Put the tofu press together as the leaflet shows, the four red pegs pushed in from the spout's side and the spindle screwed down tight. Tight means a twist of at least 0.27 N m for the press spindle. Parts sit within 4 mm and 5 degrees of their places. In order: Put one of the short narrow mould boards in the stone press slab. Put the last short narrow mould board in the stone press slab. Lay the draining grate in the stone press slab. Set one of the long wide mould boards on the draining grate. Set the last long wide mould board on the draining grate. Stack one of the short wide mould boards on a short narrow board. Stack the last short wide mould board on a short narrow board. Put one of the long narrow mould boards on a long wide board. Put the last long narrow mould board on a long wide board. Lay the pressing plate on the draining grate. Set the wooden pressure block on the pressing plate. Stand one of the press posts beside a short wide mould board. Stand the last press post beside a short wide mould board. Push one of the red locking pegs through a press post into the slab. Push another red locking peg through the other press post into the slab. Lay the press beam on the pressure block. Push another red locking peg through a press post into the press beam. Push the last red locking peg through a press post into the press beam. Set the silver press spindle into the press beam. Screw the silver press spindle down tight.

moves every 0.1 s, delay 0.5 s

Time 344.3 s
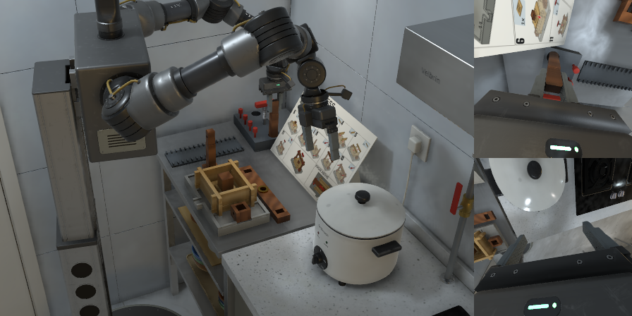C534 R558728593517594472543467416110e521634565 L537791759500600501407500464026e484689759

L497461490e494471505
L494460478e493471504
L490462465499499500500
L487468454
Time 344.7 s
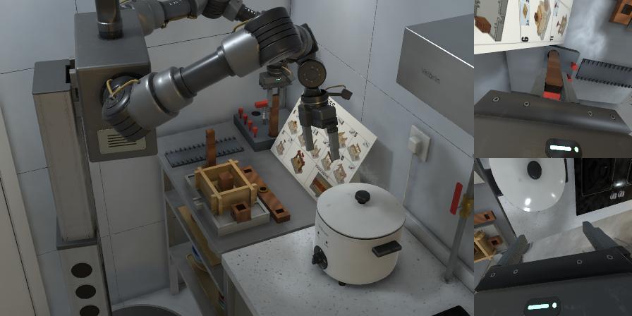C534 R558728593517594472543467416110e521634565 L537783758500600501407500464026e483685760

L485474445
L484481440500499501500
L484487438e512488484
L484491438e516483477
